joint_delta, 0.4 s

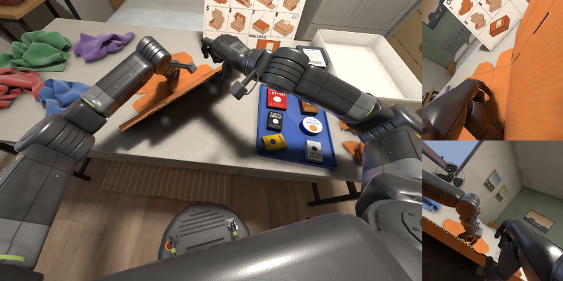R joints 67 55 -54 128 33 -49 48, 535 -116 954, 52 30 -80, 69 40 60, 28, tips 16 17 107, 16 76 108, 6 44 74, -10 40 66, -21 39 60. L joints 78 9 -65 68 38 -69 30, 668 1 794, 6 9 -99, -93 36 -3, 39, tips 12 -11 119, 15 -87 122, 6 -44 74, -10 -40 66, -21 -39 60. Torso joints 183. Base. Camera 140 -19 1247, 46 -14 -88, -22 -97 3

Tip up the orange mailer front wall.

R467513504510469521512501t501499501i500500500m500500500r500500500l500500500 L497498497492508496494498t498501500i502507500m500500501r500500500l501500499
